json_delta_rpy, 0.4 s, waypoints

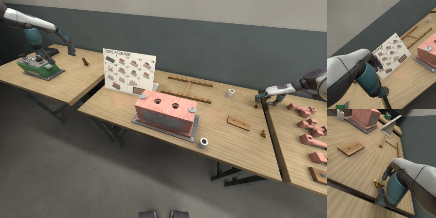R 715 -689 48, 1 0 -100, 41 91 0, 18, tips 24 31 133, 25 85 135, 8 54 93. L 707 462 382, -1 -1 -100, -87 49 0, 69, tips 21 -13 153, 29 -103 155, 6 -103 155. Base. Head 0 51. Camera 209 0 613, 63 0 -78, 0 -100 0

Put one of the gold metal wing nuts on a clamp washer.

{"right": {"position": {"x": 7.2, "y": 15.6, "z": -28.5}, "thumb": {"thumb_x": 0.1, "thumb_y": 0.8, "thumb_z": -0.6}, "index": {"index_x": -0.1, "index_y": 0.1, "index_z": 0.2}, "middle": {"middle_x": 0.0, "middle_y": 0.0, "middle_z": 0.3}}, "left": {"position": {"x": -0.2, "y": -0.2, "z": -0.2}, "rotation": {"roll": 0.3, "pitch": 0.0, "yaw": 0.1}, "thumb": {"thumb_x": 0.1, "thumb_y": -0.1, "thumb_z": 0.1}, "index": {"index_x": 0.0, "index_y": 0.2, "index_z": 0.0}, "middle": {"middle_x": 0.2, "middle_y": 0.1, "middle_z": 0.0}}, "base": {"forward": 0.0, "left": 0.1, "turn_left": 0.1}}
